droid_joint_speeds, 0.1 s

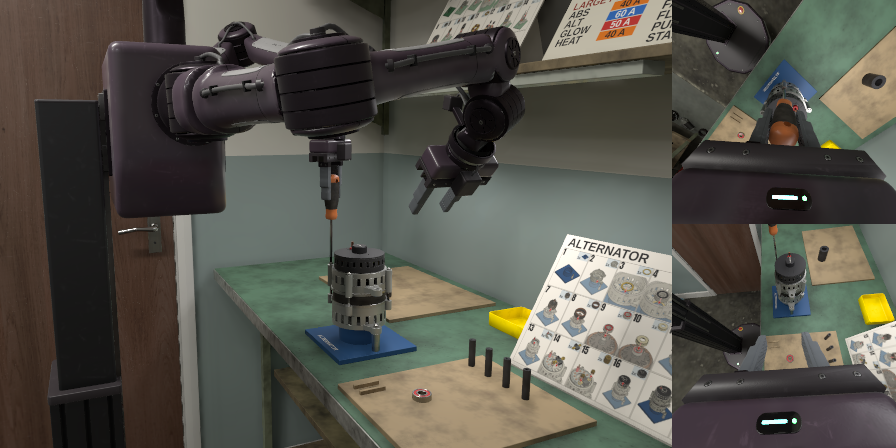R joints 93 81 -83 105 -77 43 33, 431 -270 366, 0 71 -71, 100 0 0, 50. L joints 130 32 -117 117 -71 28 119, 415 111 343, 0 0 -100, 80 60 0, 33. Torso joints 887. Base. Camera -87 -1055 494, 40 90 -17, 91 -40 0

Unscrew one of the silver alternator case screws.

[0.00, 0.00, 0.00, 0.01, 0.00, 0.00, 0.00, 0.55, -0.08, 0.03, 0.11, 0.02, -0.08, -0.04, 2.16, 0.79, -0.001, 0.000, 0.000, 0.00]
